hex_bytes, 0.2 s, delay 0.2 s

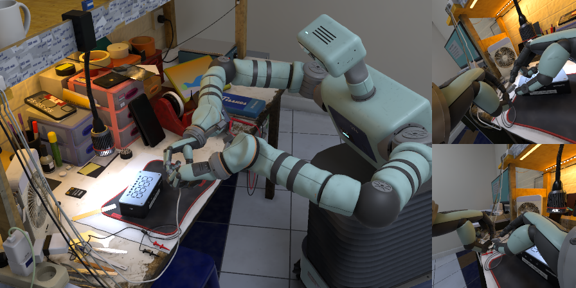R -104 657 871, 6 51 -86, -90 -34 -26, 8, tips 13 25 104, 13 54 105, 6 37 62. L -103 675 843, -44 87 23, 87 35 36, 0, tips 15 -32 90, 16 -45 91, 6 -38 53. Camera 780, -1 55 84, 100 2 0

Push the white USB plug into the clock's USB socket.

80C7FE817800800800E3D8008008008008008008008008007FF800800800800800FFF800800800800800800800800800
